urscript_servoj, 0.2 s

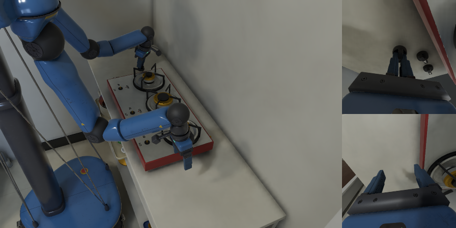R joints 33 12 109 0 -114 -32, 443 -445 147, 11 -6 -99, 0 100 -6, 80. L joints 8 24 74 -13 -105 119, 541 330 58, -15 19 -97, -77 -64 0, 11. Torso joints 701. Base. Camera 102 -1039 1007, 32 66 -68, 92 -40 4
servoj([0.5674, 0.2039, 1.9045, 0.0041, -1.9827, -0.5668]) # right
rq_move(39) # right
servoj([0.1432, 0.4152, 1.2918, -0.2196, -1.8278, 2.0753]) # left
rq_move(226) # left
set_torso([0.701])
set_base([0.000, 0.000, 0.0000])

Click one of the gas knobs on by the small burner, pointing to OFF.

servoj([0.5681, 0.2035, 1.9054, 0.0046, -1.9828, -0.5673]) # right
servoj([0.0924, 0.3206, 1.5568, -0.2521, -1.9416, 1.8418]) # left
rq_move(254) # left
set_base([0.000, 0.000, -0.0002])
